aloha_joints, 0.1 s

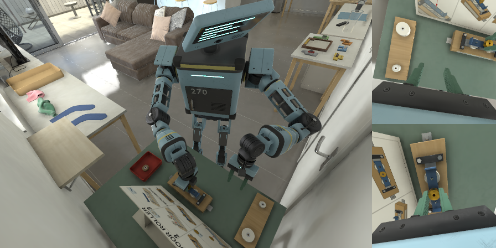R joints 80 -2 -65 52 -124 95 157, 560 -8 67, 0 -2 -100, -94 33 -1, 25. L joints 72 44 -60 106 -119 84 29, 521 205 127, 34 -15 -93, -41 -91 0, 50. Torso joints 498. Base. Camera 891 150 877, -65 -25 -72, -27 96 -9
[1.250, 0.769, -1.045, 1.847, -2.085, 1.460, 0.504, 0.45, 1.393, -0.035, -1.129, 0.908, -2.171, 1.666, 2.734, 0.23, 0.498, 0.000, 0.000, 0.000]

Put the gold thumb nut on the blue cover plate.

[1.250, 0.770, -1.045, 1.848, -2.085, 1.460, 0.503, 0.45, 1.389, -0.035, -1.126, 0.915, -2.178, 1.663, 2.780, 0.00, 0.498, 0.000, 0.000, 0.000]
